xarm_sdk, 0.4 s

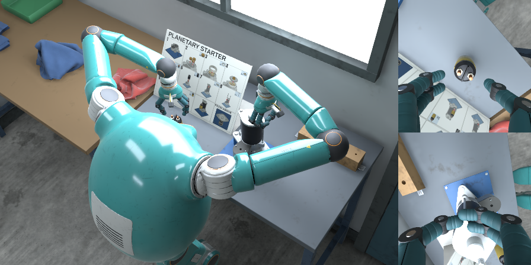R 390 -159 221, -1 1 -100, -97 26 1, 0, tips 0 -10 130, 12 0 127, -12 11 132. L 308 210 121, 1 0 -100, -65 76 0, 62, tips 0 40 146, 12 -39 147, -12 -39 147. Base. Camera -500 -706 1465, 45 44 -78, 63 -77 -8
right.set_servo_cartesian([390.0, -158.7, 220.8, 179.6, 0.3, -105.0])
right.set_gripper_position(0)
right.move_thumb(0.0, -10.2, 130.1)
right.move_index(11.5, 0.0, 127.4)
right.move_middle(-11.5, 10.8, 131.8)
left.set_servo_cartesian([308.1, 210.4, 120.9, -180.0, 0.4, -139.4])
left.set_gripper_position(418)
left.move_thumb(0.0, 40.0, 145.8)
left.move_index(11.5, -38.9, 146.5)
left.move_middle(-11.5, -39.2, 146.6)
base.move(0.0, 0.0, 0.0)

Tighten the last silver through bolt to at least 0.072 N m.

right.set_servo_cartesian([387.8, -158.6, 219.9, 179.9, 0.0, -116.4])
right.move_thumb(0.0, 2.7, 121.2)
right.move_index(11.5, -2.3, 125.9)
right.move_middle(-11.5, -3.9, 124.0)
left.set_servo_cartesian([308.2, 210.3, 121.1, -180.0, 0.4, -139.4])
left.set_gripper_position(422)
left.move_thumb(0.0, 40.3, 145.8)
left.move_index(11.5, -39.3, 146.5)
left.move_middle(-11.5, -39.9, 146.6)
